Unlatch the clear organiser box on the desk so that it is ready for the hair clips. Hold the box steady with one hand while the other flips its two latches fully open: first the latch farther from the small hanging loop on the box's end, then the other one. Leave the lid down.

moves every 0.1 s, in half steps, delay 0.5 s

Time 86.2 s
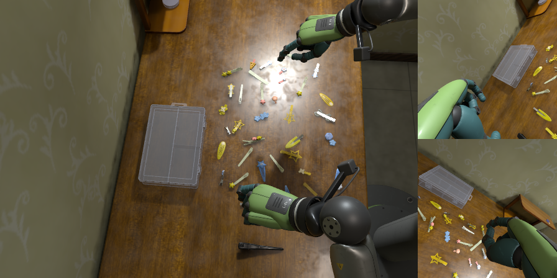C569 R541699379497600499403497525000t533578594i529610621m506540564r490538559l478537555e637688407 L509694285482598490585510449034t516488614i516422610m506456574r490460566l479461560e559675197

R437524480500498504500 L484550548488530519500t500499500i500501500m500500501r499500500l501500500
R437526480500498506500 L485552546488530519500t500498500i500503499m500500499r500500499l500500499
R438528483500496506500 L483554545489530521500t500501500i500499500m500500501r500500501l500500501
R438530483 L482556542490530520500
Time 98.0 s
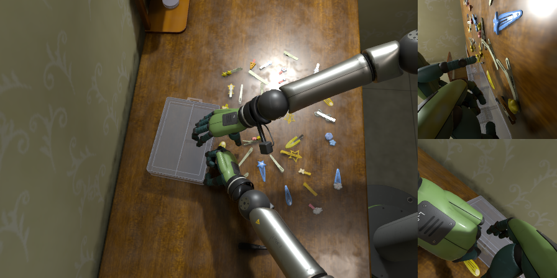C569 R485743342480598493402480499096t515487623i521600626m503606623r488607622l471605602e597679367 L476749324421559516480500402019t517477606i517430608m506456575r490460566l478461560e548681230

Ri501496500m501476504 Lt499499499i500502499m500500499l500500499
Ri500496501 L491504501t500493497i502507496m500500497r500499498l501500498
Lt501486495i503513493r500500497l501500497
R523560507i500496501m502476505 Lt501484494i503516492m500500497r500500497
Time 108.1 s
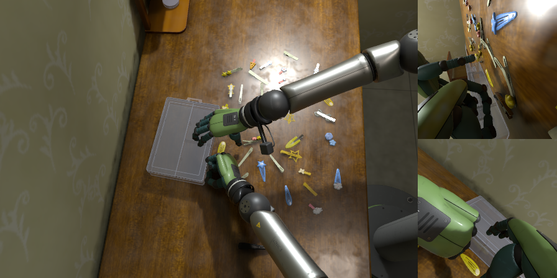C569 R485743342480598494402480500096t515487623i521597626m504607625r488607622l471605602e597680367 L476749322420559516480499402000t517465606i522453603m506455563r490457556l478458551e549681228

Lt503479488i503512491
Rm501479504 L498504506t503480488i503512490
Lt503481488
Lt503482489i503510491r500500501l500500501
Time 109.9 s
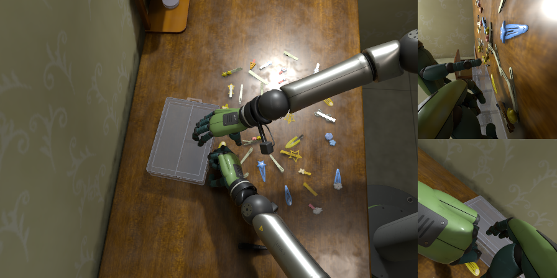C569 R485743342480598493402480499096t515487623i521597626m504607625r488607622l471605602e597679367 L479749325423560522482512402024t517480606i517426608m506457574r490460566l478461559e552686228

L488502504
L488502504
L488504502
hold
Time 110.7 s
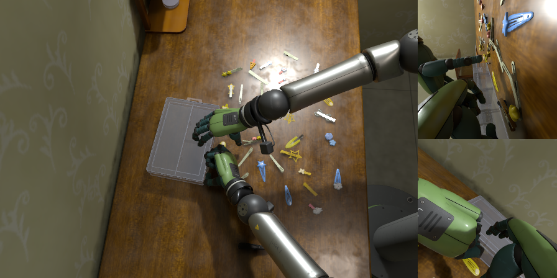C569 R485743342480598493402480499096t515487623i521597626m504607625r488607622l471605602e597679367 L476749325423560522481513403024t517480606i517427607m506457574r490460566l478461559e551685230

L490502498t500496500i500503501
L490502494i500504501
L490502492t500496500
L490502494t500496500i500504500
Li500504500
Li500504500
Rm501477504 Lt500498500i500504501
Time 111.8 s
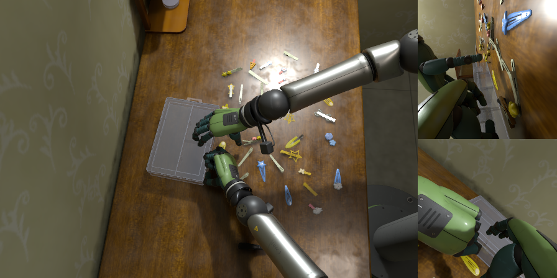C569 R485743342480598493402480499096t515487623i521597626m504607625r488607622l471605602e597679367 L476749325423560523481513403015t517474606i517433607m506457574r490460566l478461559e550684229

Lt501488496i502509495m500500497r500500497l501500498
Lt501482494i502514492
L491504501m500500497r500500497l501499497
Li503516492m500500497r500500497
Lt502483493m500500497r500500497l501500498
R521556507m501476504 Lm500500497r500500497l500500498
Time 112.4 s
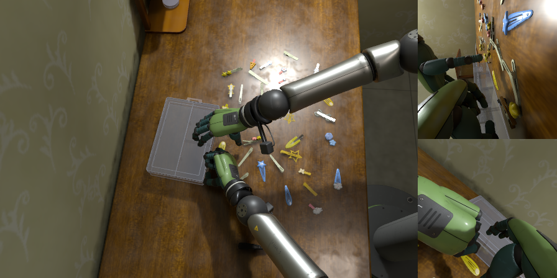C569 R485743342480598493402480499096t515487623i521597626m504607625r488607622l471605602e597679367 L476749325423560523481513403013t517475606i518438607m507457574r490460566l478461559e550684229

hold
L497504501m500500497r500499497l500500498
L501504498
L501504498t502484492m500500497l500499498
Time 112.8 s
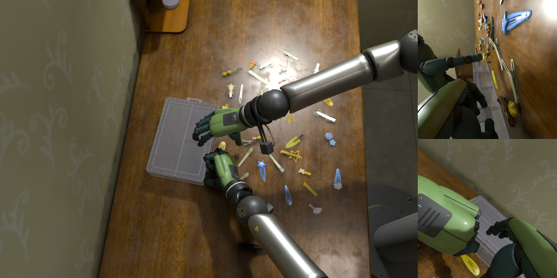C569 R485743342480598493402480499096t515487623i521597626m504607625r488607622l471605602e597679367 L476749324423560522481512403011t517472607i518437607m507457570r490460562l479460556e550684229

L501504498m500499498r499499498
hold
hold
Lt502484491i504517490m500499499r500498499l500499499
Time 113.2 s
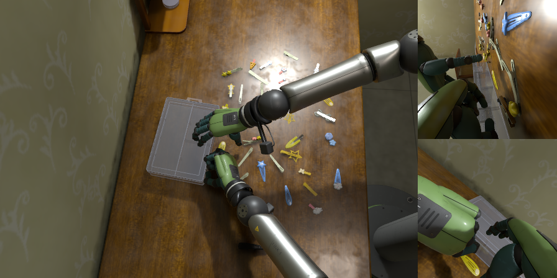C569 R485743342480598493402480499096t515487623i521597626m504607625r488607622l471605602e597679367 L476749324423560522482512402011t517472607i518437608m507456566r491459558l479460553e550684229

hold
hold
L503504499
L504504500
hold
L504504500
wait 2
L507504499
hold
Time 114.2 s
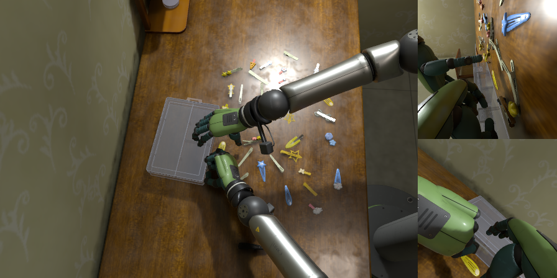C569 R485743342480598493402480499096t515487623i521597626m504606625r488607622l471605602e597679367 L476749324423560522482512402011t517472607i518437608m507455563r490457556l478458551e551685228

L507504499
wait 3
L502502501498502488500
L504498500497504477500
L504496500495504472500t501487493i503516490
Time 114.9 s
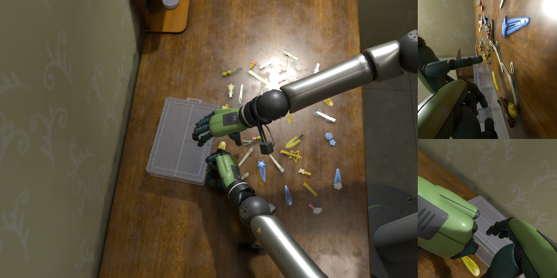C569 R485743342480598493402480499096t515487623i521597626m504607625r488607622l471605602e597679367 L478748324423560522482512402011t517471607i517436609m507455563r490457556l478458551e551685227

L503498499494502474500t501489495i503514492
L499500497496502483500t501488494i503516490
Li503514492
Lt502488494
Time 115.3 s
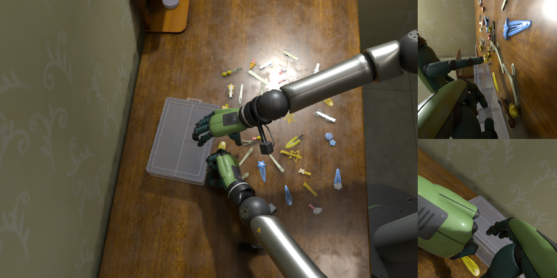C569 R485743342480598493402480499096t515487623i521597626m504607625r488607622l471605602e597679367 L478748324425562522482512403011t517471607i517436609m507455563r490457556l478458551e549682227

Lt502485493i503516491
Lt502487495i501506499r500500501
Lt502487495i500505500
Lt502486494i501505499
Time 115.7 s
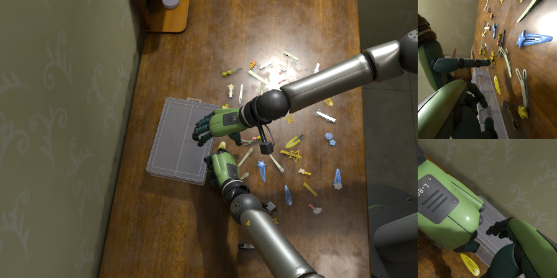C569 R485743342480598493402480499096t515487623i521597626m504607625r488607622l471605602e597679367 L479747323437575521482512403010t517471606i517437609m507455563r490457556l478458551e541666231

Lt502485492i500507497
Lt503484491i500508496r500500499
Lt503483491i502510495
Lt503482490i502511494
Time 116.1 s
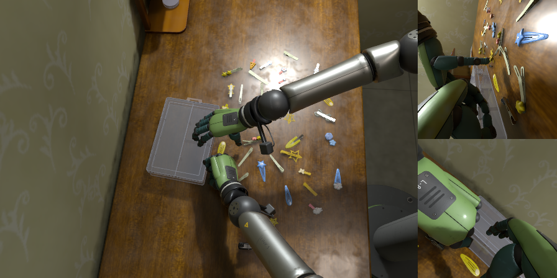C569 R485743342480598493402480499096t515487623i521597626m504606625r488607622l471605602e597679367 L479748322438575521482512402000t517464604i520451601m507455563r490457556l478458551e541666231

Lt503482491m500500499
Lt502486494i502507496m500499497r499499498l500499498
Lt501491496i501502498
Lt501496498i500498500
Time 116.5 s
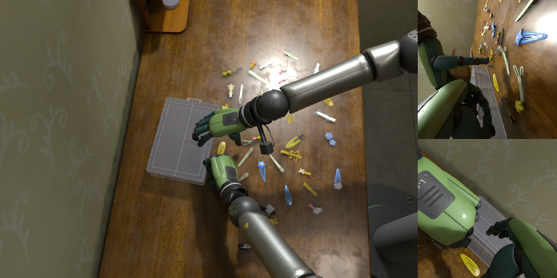C569 R485743342480598494402480499096t515487623i521597626m504607625r488607622l471605602e597679367 L479748322438575521482512402000t517463606i520452604m507455563r490457556l478458551e541666231

Lm500501503r500501502l501501502
Lt501490495i500503498m500502505r500502504l501502504
L497504501500500500500t503483490i502510493
Lt504479487i503512491r500500501l500500501
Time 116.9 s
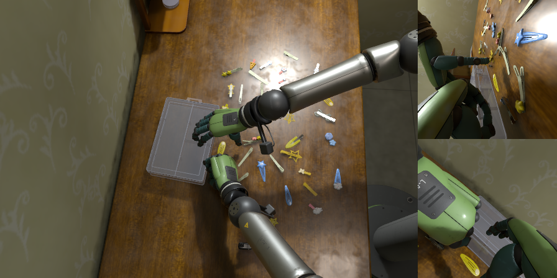C569 R485743342480598493402480499096t515487623i521597626m504607625r488607622l471605602e597679367 L479748322438575521482512402000t517463607i520453606m507454561r490457555l478458550e541666231

Lt503481488m500500499r500499499
Lm500499499l500499499
Lt503483489m500499499r500499499
Lt503487491i503507493m500500501r500501500l501500500
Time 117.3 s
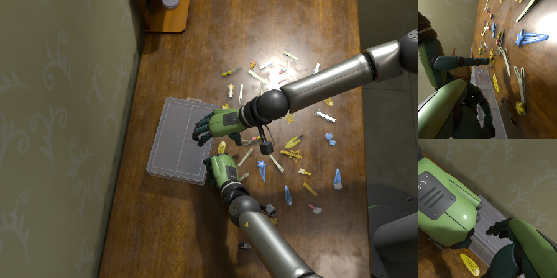C569 R485743342480598493402480499096t515487623i521597626m504607625r488607622l471605602e597679367 L479748322438575521482512402000t517464607i520452606m507455563r490458556l478458551e541666231

Lt501500497i500493499m500499503r500502503l500500501
Lt500514500i499482501m500501505r500504505l501501504
Lt499518501i498479502m500501508r500501507l501502507
Lt500515502i498482502m499501508r500500505
Li498491501r500499503
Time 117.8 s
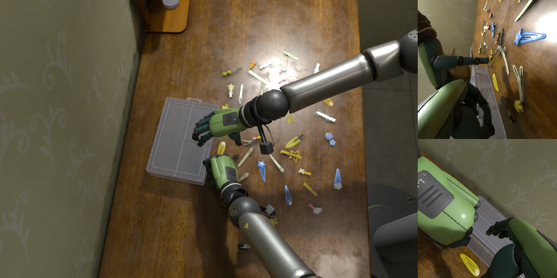C569 R485743342480598493402480499096t515487623i521597626m504607625r488607622l471605602e597679367 L479748321438575521482512402000t517462606i520452606m507455563r490457557l478458552e541666231

Lt500501500m500500502r500500502
Ll500501501
Li500501500
hold
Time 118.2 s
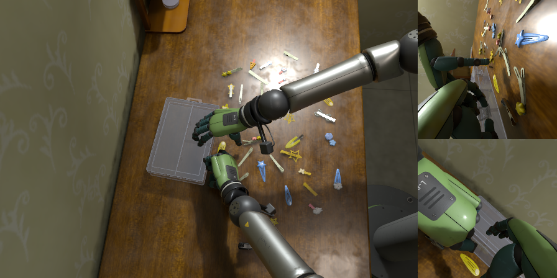C569 R485743342480598493402480499096t515487623i521597626m504607625r488607622l471605602e597679367 L479748322438575521482512402016t516476606i518433607m507456571r490460563l479460557e541666231

hold
L494506508496500509500t500499500i500501500
Rm502477503 L491510516490502518500
L489512517488502523500
L486514512489500521500
L491512505495500513500
Rm501477504 L494506504498500506500
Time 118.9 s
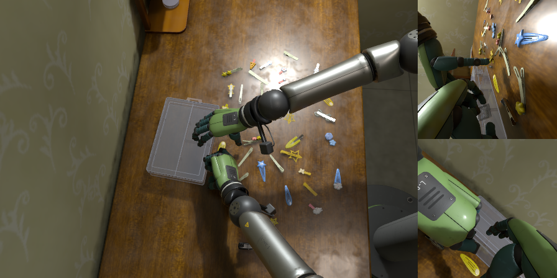C569 R485743342480598493402480499096t515487623i521597626m504607625r488607622l471605602e597679367 L479748322437575521482512402021t516479606i517428608m506456574r490460566l478461560e541666231

R524556506 L496502500
hold
Lt500498500i500503500
Lt501496500i501505500
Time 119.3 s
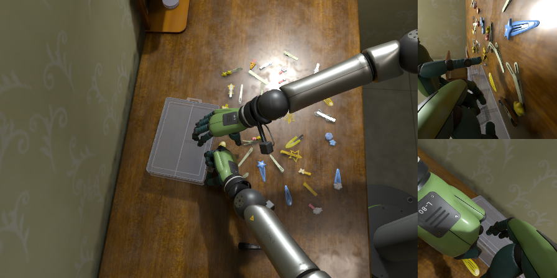C569 R485743342480598493402480499096t515487623i521597626m504607625r488607622l471605602e597679367 L477749325427566516480502402020t516478606i517429608m506456574r490460566l478461560e543673232

Lt501496500i501505500
Lt500499500i500505500
Lt500498499i500503499m500500499
Lt500492497i501507496m500500497r500500497l501499498
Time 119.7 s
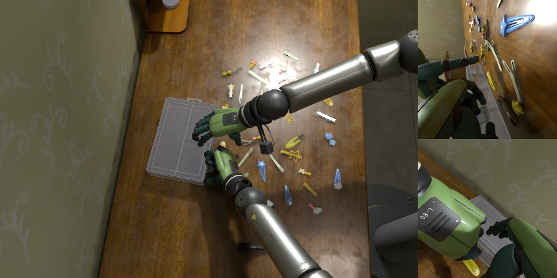C569 R485743342480598493402480499096t515487623i521597626m504607625r488607622l471605602e597679367 L477749325425565515480500402020t517478606i517429608m506456574r490460566l478461560e544675232

Lt501486494i502511493m500500497l501500497
Lt502485494i502511494m500500497r500500497l501500497
Rm501476504 Lt502486495i502510496m500500497r500500497l501500497
Lt502488496i501506499m500500497r500500497
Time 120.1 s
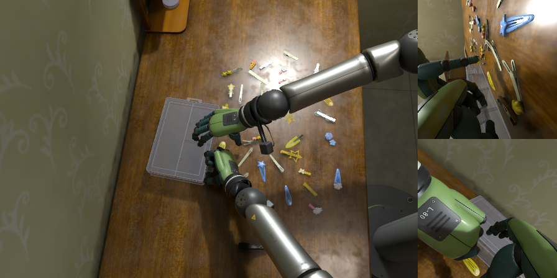C569 R485743342480598493402480499096t515487623i521597626m504607625r488607622l471605602e597679367 L477749325425565515480500402014t517475607i517435608m506456574r490460566l478461560e544674232

Lt501492498i500502502m500500497r500500497l500500498
L508504508t501496499i499497503m500500497r500499497l500500498
L515502506t501499500i499495503m500500497l500500498
L516496504t501500499i499495502m500500497r500499498l500499498
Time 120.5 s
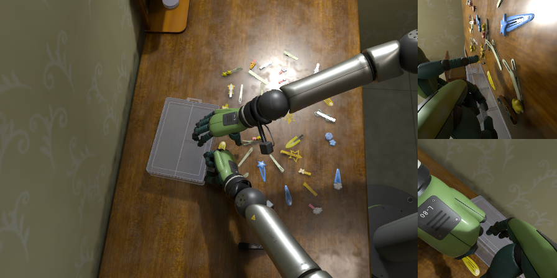C569 R485743342480598493402480499096t515487623i521597626m504607625r488607622l471605602e597679367 L476749324425564515480500402003t517469605i519445603m507456570r490460563l479461557e544674232

L507488499t500502502i499494503m500501509r500500507l499499505
L503484497t499506502i499493502m500502508l500501507
L500488500t498506501m500501507
R523556507 Lm499499503
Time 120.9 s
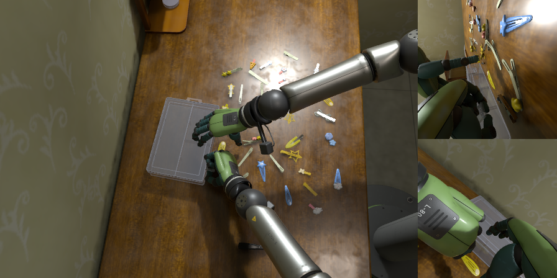C569 R485743342480598493402480499096t515487623i521597626m504607625r488607622l471605602e597679367 L477749324425565515480500402000t518465605i519447605m507456566r490460559l479461554e544674231

L496504500r500500501
Lt496501499m500499501
Lt496500499
L498502499
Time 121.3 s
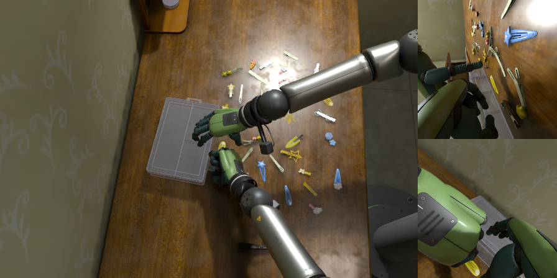C569 R485743342480598493402480499096t515487623i521597626m504607625r488607622l471605602e597679367 L480747324425565515480500402006t520469608i518439608m507457572r490460565l478461559e544674229

hold
L497504501t497499498
hold
L497502501t497498498
hold
Lt497502499i499496500
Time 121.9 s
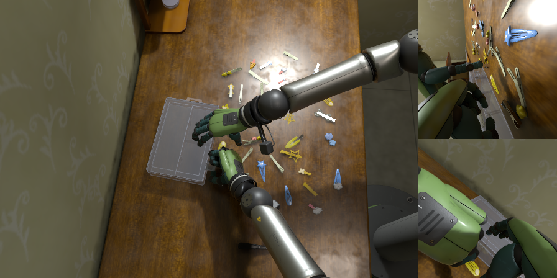C569 R485743342480598493402480499096t515487623i521597626m504607625r488607622l471605602e597679367 L480747324425564515480500402010t518471607i518437608m506456574r490460566l479461560e545674228

Ri499494501 Lt496508500i498491500
Rm501475504 Lt496511500i499490500
Lt497510500
Lt501505499
Ri500494501 Lt503500500
Lt503498500
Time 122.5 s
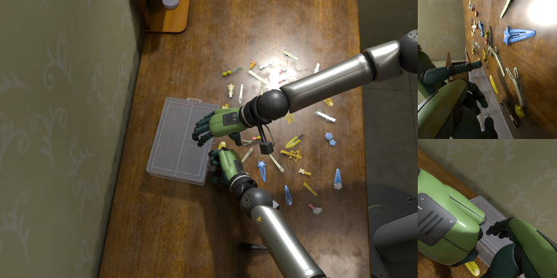C569 R485743342480598493402480499096t515487623i521597626m504607625r488607622l471605602e597679367 L480747324425564516480500402010t517471606i518436608m506456574r490460566l479461560e545674229

hold
R523554507
R523544507 Lt500499500
R523532507e490486494
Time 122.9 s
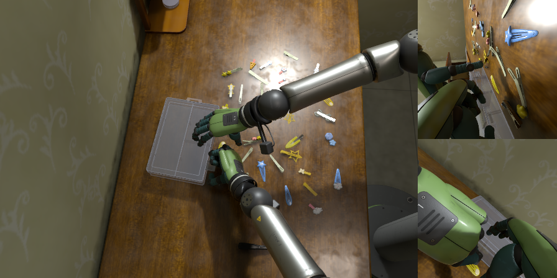C569 R485743342480598493402480499096t515487623i520597626m504607625r488607622l471605602e597679367 L480747324425564516480500402026t514483606i517426608m506456574r490460566l479461560e545674229

R521520507m501474503e486476503 L502502501
R517506507m501472502e486472507 L510500498
R515490506e490472513 L522498494
R512478507i500503500e493476517 L534496492
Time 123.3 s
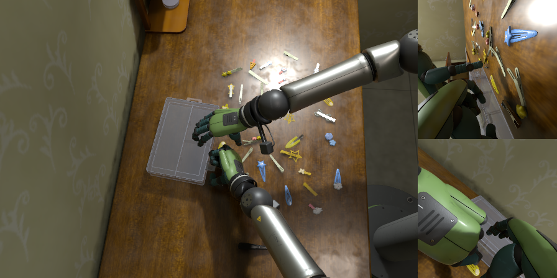C569 R485743342480598493402480499096t515487623i520597626m504607625r488607622l471605602e597679367 L480747324425565515480500402025t517481606i517426608m506456574r490460566l479461560e545674229

R508472516499498491500i501512498m499488500e499480523 L535496493
R504470532499492497500i501512497m499508500 L531496498
R506482559498490499500i500508498m499518499 L528500521504500502500
R507494577500492500500i500503499m499518498 L526502548506500500500
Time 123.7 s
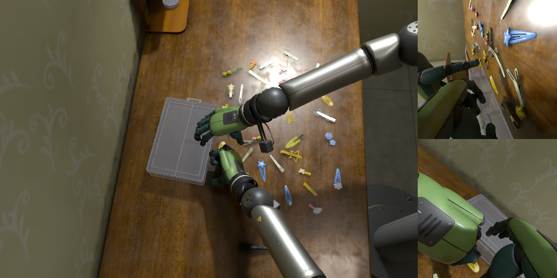C569 R487741342485599493401485499095t515487623i520593627m506603627r488607622l471605602e596676370 L481747324425565515480500402024t516480606i517426608m506456574r490460566l479461560e545674228

R508504586500492500500m500515497 L521506578508498501500
R507512581499492502500 L511506598507498503500
R506520568499492502500m500505499 L501510607507498503500
R504522547499492502500 L488510601507498503500
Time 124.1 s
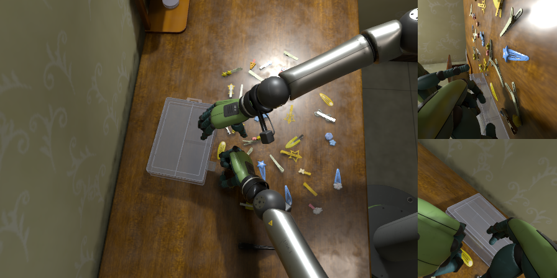C569 R489736346490599493401490497090t515488623i521603625m505584628r488607622l471605602e596672376 L488746323425565515480500402024t516480606i517426608m506456574r490460566l479461560e547677222

R502514522 L475510581508500501500
L467508553507500503500
L478504526506500502500
L495502507
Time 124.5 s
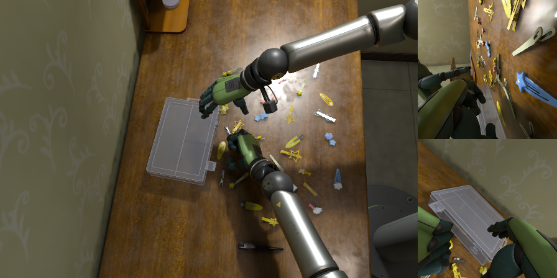C569 R490736363489599492401489491096t515488623i521605624m504605625r488607622l471605602e600672384 L492747338424563518481505402024t516480606i517426608m506456574r490460566l479461560e550685233

hold
hold
hold
R500500500
